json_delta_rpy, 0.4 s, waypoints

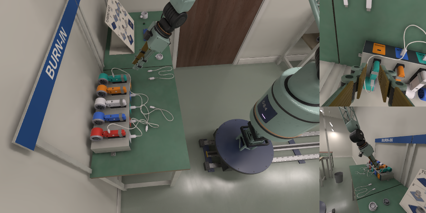R 841 -292 195, 60 3 -80, -8 100 -2, 30. Base. Camera 762 433 892, -4 -52 -85, -100 8 -1

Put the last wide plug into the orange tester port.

{"arm": {"position": {"x": -101.2, "y": -48.3, "z": -122.6}, "rotation": {"roll": 0.8, "pitch": 4.9, "yaw": 0.9}}}
